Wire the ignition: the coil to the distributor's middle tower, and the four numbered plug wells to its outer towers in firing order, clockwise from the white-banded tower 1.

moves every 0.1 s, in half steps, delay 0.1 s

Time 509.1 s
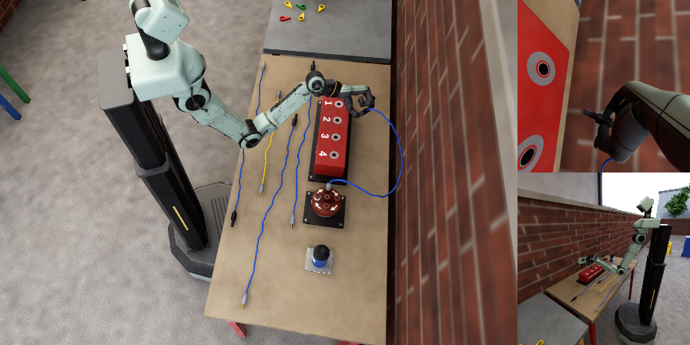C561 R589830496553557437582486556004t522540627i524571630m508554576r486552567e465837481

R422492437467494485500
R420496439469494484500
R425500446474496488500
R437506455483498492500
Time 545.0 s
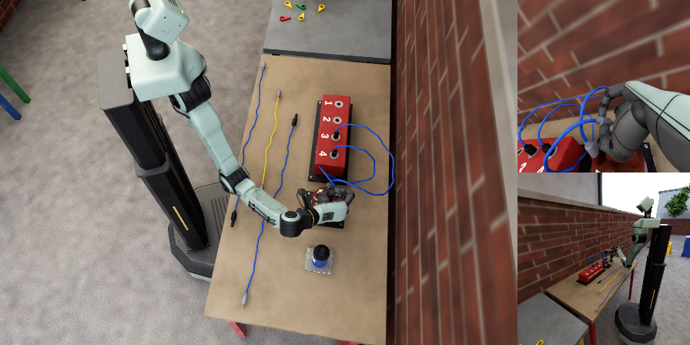C561 R552828410527551581595497470002t520541628i531569631m508555575r486552567e456836431

hold
Ri501484490
hold
Rt505516493i503485491
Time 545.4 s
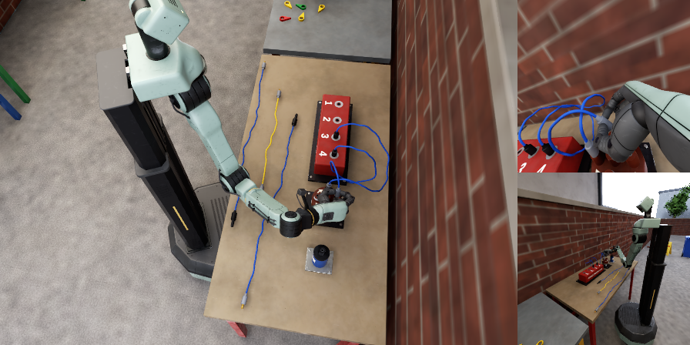C561 R552828410527551581595497470004t523540628i525570631m508555575r486552567e456836431

hold
hold
Ri495483489
Ri493483488
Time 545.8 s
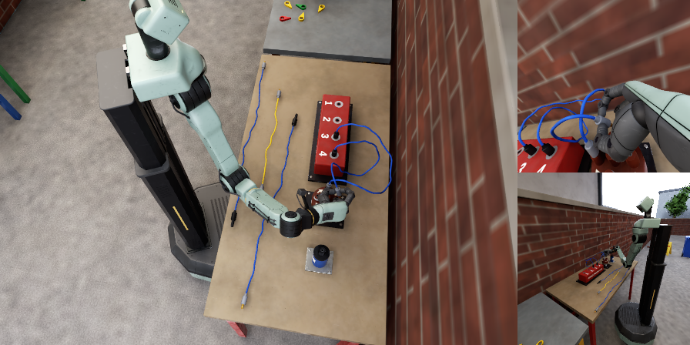C561 R552828410527551581595497470003t524540628i535568631m508555575r486552567e456836431

hold
Ri498483490
Rt504516492i500484490
hold
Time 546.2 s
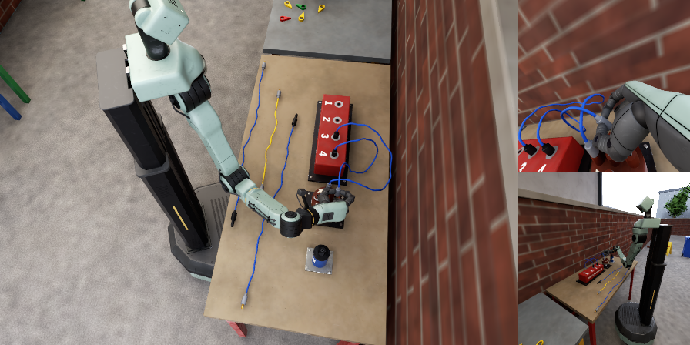C561 R552828410527551581595497470004t525539629i527570631m508555575r486552567e456836431

Ri498483489
Ri495483488
hold
Rt504516493i501484491
